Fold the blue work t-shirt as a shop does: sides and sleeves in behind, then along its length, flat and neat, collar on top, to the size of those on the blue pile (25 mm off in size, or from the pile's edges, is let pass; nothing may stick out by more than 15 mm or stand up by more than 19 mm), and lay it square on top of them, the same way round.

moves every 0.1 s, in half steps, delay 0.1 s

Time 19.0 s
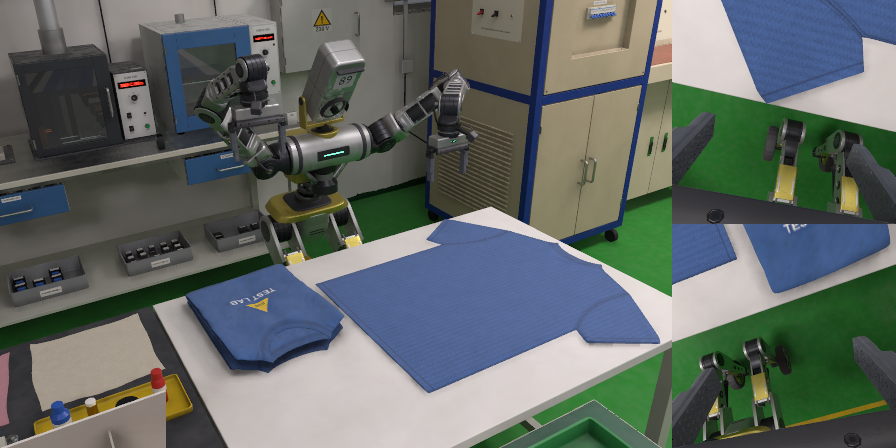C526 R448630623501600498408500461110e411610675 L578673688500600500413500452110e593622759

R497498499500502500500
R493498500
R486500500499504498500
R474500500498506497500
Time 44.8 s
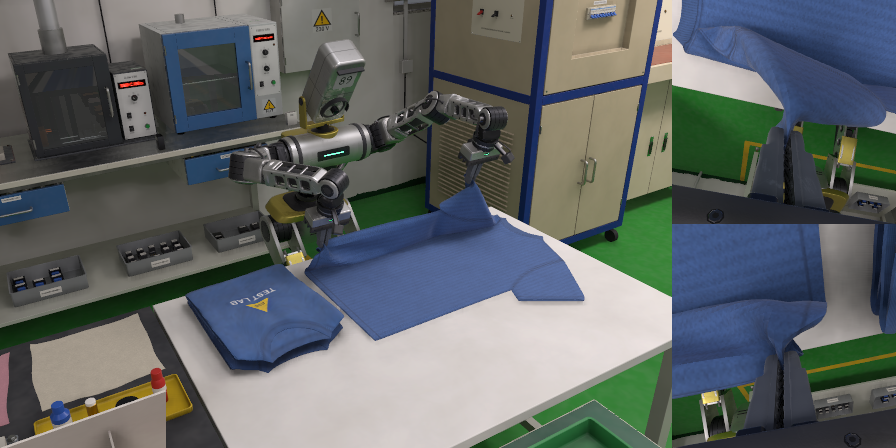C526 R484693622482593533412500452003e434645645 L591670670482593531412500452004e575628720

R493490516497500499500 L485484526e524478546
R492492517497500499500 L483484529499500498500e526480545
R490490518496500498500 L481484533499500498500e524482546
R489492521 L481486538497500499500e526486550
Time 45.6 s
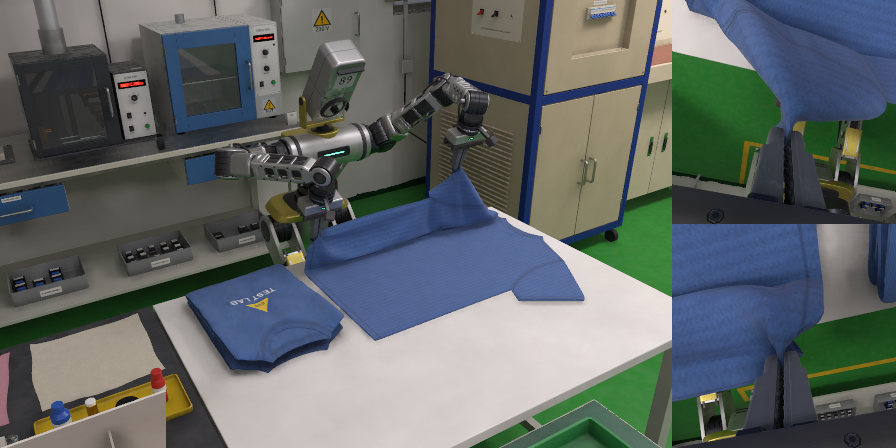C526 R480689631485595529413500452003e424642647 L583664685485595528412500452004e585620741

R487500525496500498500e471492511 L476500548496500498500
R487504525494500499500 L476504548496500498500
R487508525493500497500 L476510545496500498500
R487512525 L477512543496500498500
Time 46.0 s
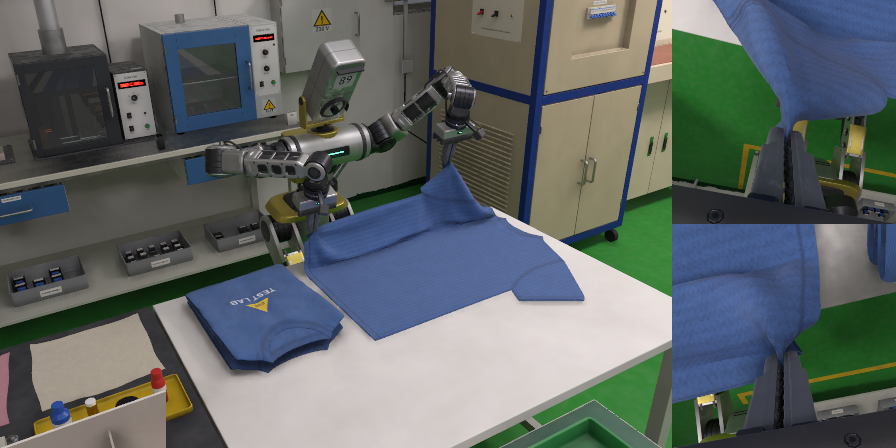C526 R477690636486596525412500452003e417641649 L577664695487596525412500452004e588617753

R489514523496500498500 L479514541494500499500e524516542
R489516521496500498500 L483514537494500499500
R491514520496500498500 L483516534496500498500
R491514515496500498500 L483516529
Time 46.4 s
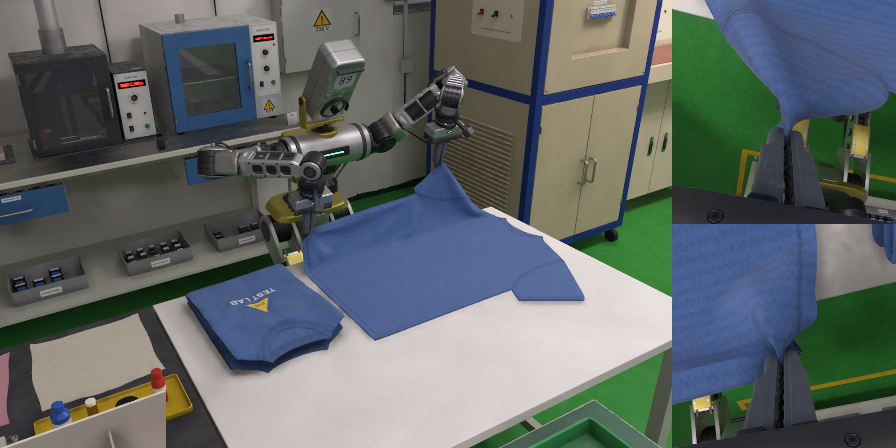C526 R474693641488597522412500452003e411643650 L572667704489597521412500452004e593620764

R492514514496500498500 L485516528497500499500
R492514514 L488518526497500499500
R494514513497500499500 L489516523497500499500e518522517
R495510508 L494510513e514520508
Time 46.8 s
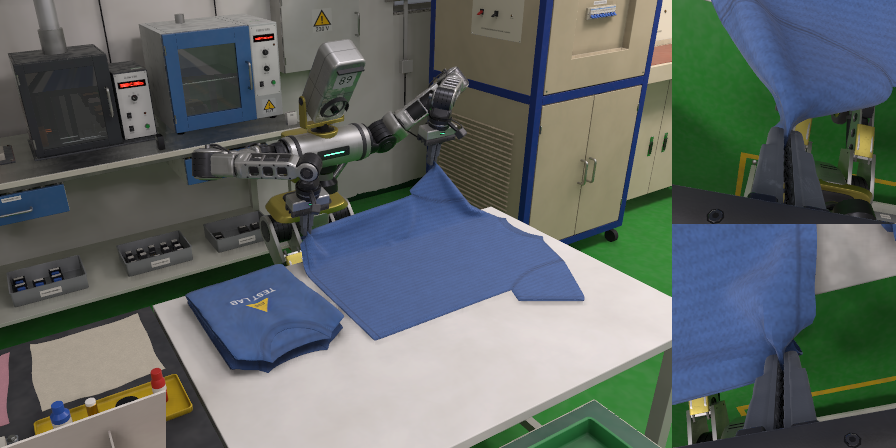C526 R472696644490598520412500452003e408644651 L569671710490598519412500452004e594622768

L498504504500500500500e506510501
hold
L500498500
hold
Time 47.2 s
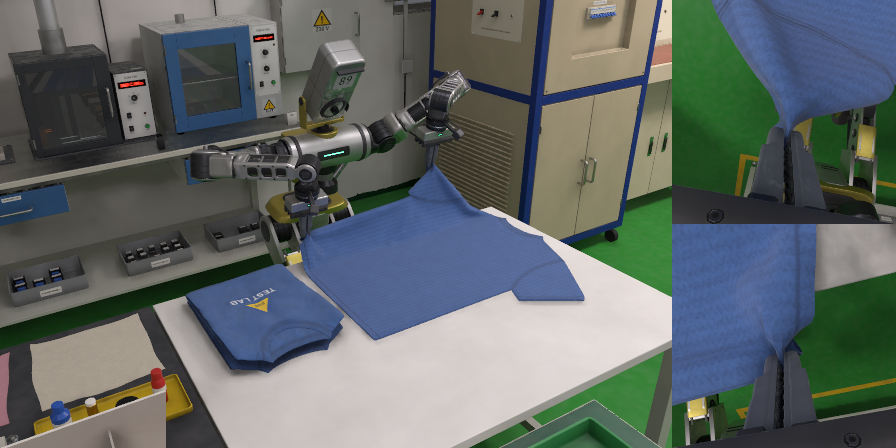C526 R472697645490598519412500452003e407645652 L568672711490598518412500452004e596624769

hold
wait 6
R504498495503500501500 L504500491503500501500
R505496490506500501500 L510500482506500501500
R506498487507500503500 L511500477507500503500
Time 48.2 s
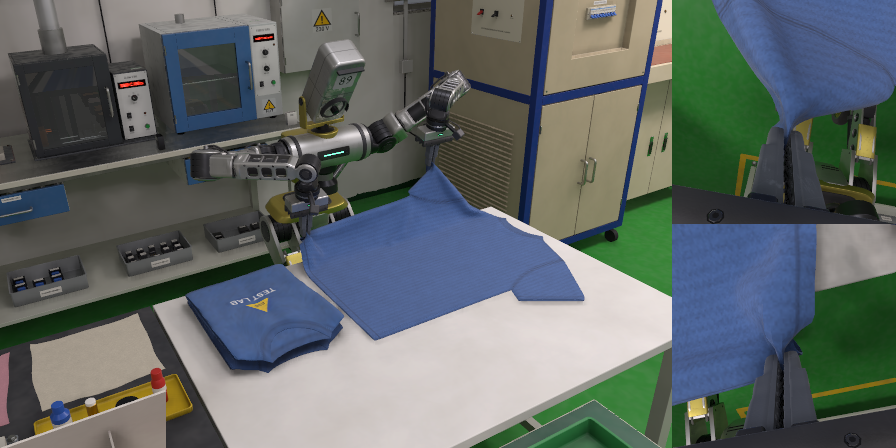C526 R472697645490598519412500452003e407644651 L568672711490598519412500452004e596624769

R506498487508500505500 L511500477508500505500
R506498487508498505500 L513500475508500505500
R508498486508498505500 L516500473508500505500
R509498485510500505500 L517500471509500504500
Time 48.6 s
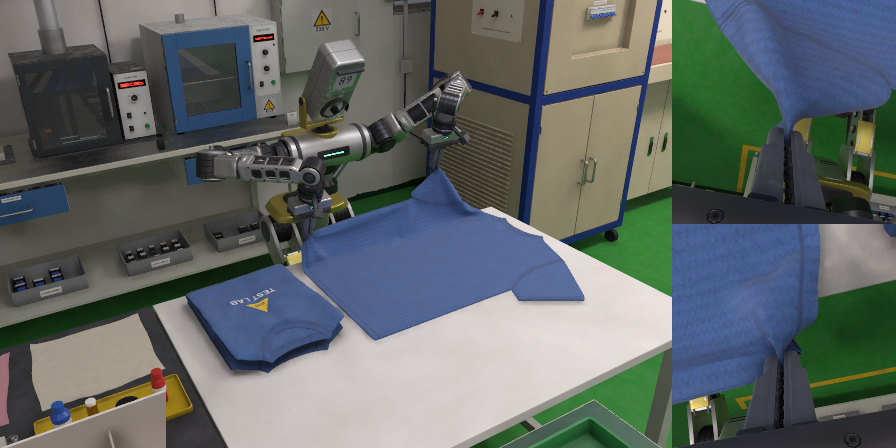C526 R474696642487596525412500452003e413644649 L572672705486596525412500452004e595624760

R508500483510500505500 L518500468510500505500e490496457
R508500483510500505500 L517502466510500505500e487498456
R508500483508500505500 L518504465509500504500e489504455
R510504482508500505500 L518510465507500503500e490510454
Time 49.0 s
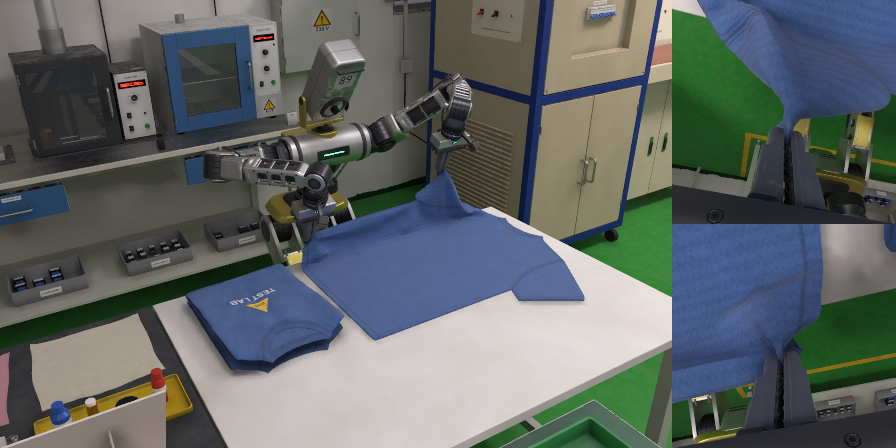C526 R475696639483593532412501452003e417644648 L575672699483593531412500452004e593624753

R510506482508500505500 L518516465507500503500e493512458
R508510483508500505500 L518524465507500503500e493516458
R508510483507500503500 L518528465504500502500e493518458
R507510484507500503500 L519528467504500502500e492518460
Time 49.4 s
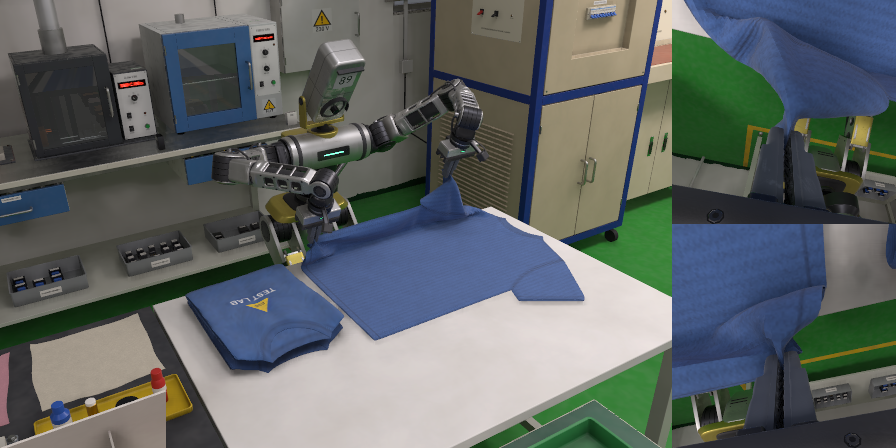C526 R477697635480591537412500452003e423645646 L579675691480591536413500452004e592626743

R508510486507500503500 L516526469
R507510489505500504500 L515526472503500501500
R505510490505500504500 L515524474
R505510490504500502500 L511522477503502501500
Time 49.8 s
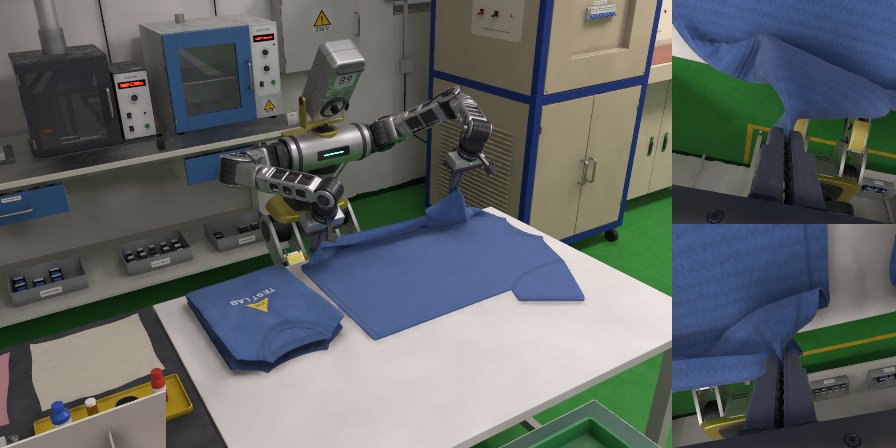C526 R479699632478588541412500452003e429647644 L583681685479590539413500451004e590631735

R505510490504500502500 L510520478
R505508492504500502500 L509520480501500502500
R503508493504500502500 L511520484
R503508493504500502500 L509518485
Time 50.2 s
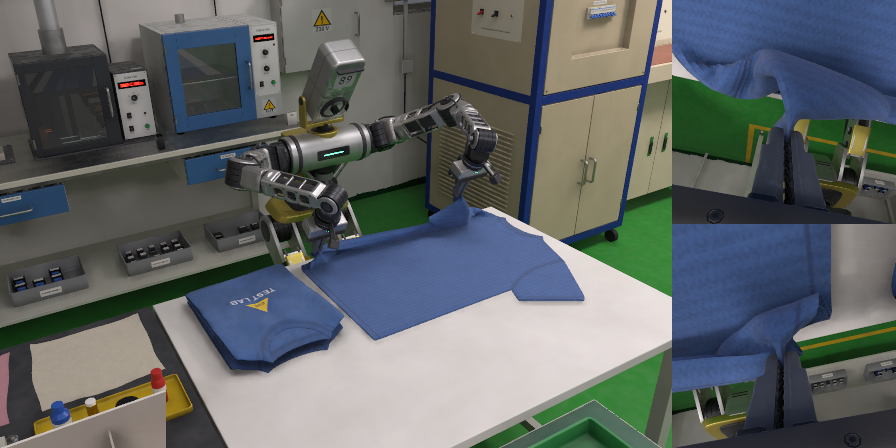C526 R480701630476586544412500452003e432649644 L585685680478589540412500452004e589635729

R503508493 L506516487502500499500
R502504496503498501500 L504510491
hold
R498500501500500500500
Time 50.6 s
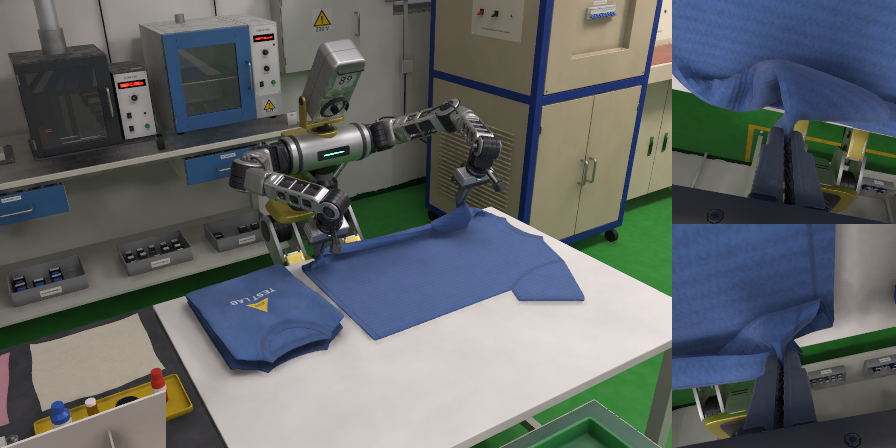C526 R481702629475585546413500452003e435650643 L587689677478588541412500452004e587638726

hold
R500500500
hold
hold
hold
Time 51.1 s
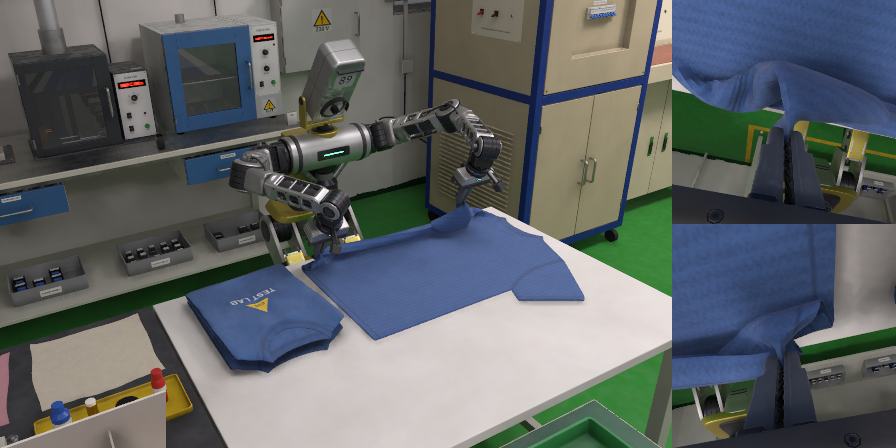C526 R481703629475585546412500452003e435650643 L587689677478589541412500452004e587638726

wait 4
R498500501 L499500503
R498500504 L498500504 B501500500
R498498504 L498498504 B503500500
R497500507 L496500505 B504500500
R496500509 L495500508 B505500500
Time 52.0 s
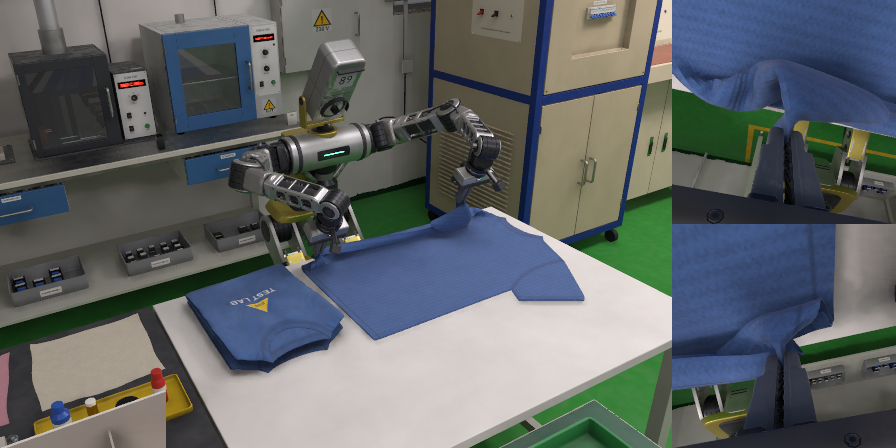C526 R481702629475585546412500452003e434650642 L587689677478589541412501452004e589637726

R495500510 L495500510 B506500500
R495500510e490490504 L496500512 B507500500
R493500511 L494500513501500502500 B507500500
R492498514 L492500514 B508500500
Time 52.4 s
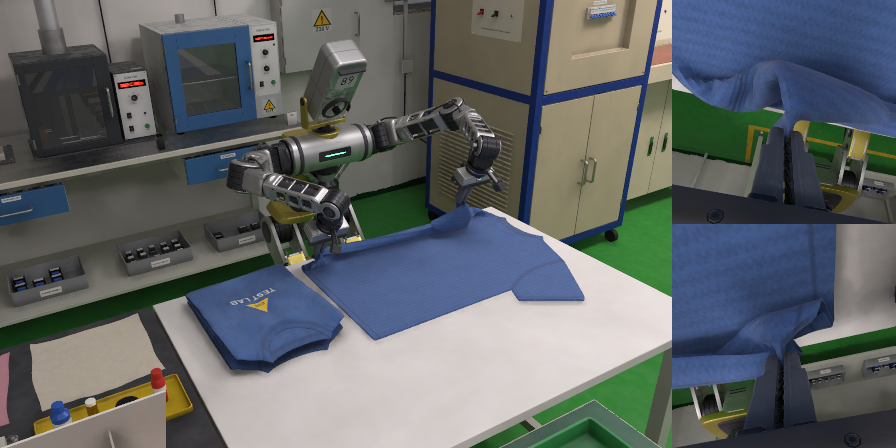C526 R481703629475585546412500452003e433649641 L587689677478589541412501452004e591636726

R492500517 L491500515 B509500500
R490502518 L490500518 B510500500
R490500518 L489500521e505486520 B511500500
R489498521 L489500521 B512500500
